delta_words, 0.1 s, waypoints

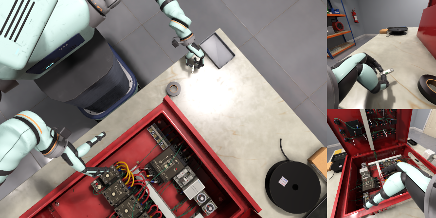R -158 628 -44, 69 68 24, 6 28 -96, 81, tips 13 -10 103, 18 89 104, 3 90 105. L 138 986 303, -14 75 -65, -97 3 24, 2, tips 15 -27 90, 16 -47 91, 5 -37 58. Camera 1027, 0 99 12, 100 0 0

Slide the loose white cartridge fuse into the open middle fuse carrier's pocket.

R right 0 tipaway 0 L right 5 up 21 near 19 tipaway 1 cw 2 tipright 2 close 1t500497499i500502499m500500500
